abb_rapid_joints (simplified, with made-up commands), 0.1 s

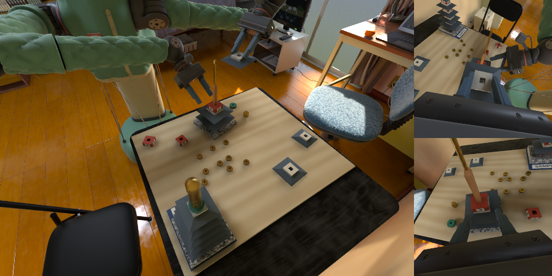R joints 101 -5 -100 112 -135 72 94, 557 394 867, 60 44 -67, 59 -80 0, 54. L joints -37 74 62 123 -61 78 -34, 530 531 1010, 39 -63 -67, -84 -53 0, 40. Torso joints 487. Camera 1132 311 1319, -63 9 -77, 19 98 -4
T_ROB_R: MoveAbsJ [101.0,-4.9,-100.4,111.9,-134.7,72.0,93.8], v10, fine, tool0;
T_ROB_R: g_MoveTo 53.7;
T_ROB_L: MoveAbsJ [-36.8,73.5,62.1,122.6,-61.4,77.7,-33.9], v10, fine, tool0;
T_ROB_L: g_MoveTo 39.9;
Set_torso [486.6];

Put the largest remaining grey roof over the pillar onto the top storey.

T_ROB_R: MoveAbsJ [101.7,0.7,-100.6,117.4,-135.2,67.1,89.7], v300, fine, tool0;
T_ROB_L: MoveAbsJ [-35.7,77.6,62.4,122.6,-59.7,75.9,-31.1], v300, fine, tool0;
T_ROB_L: g_MoveTo 35.5;
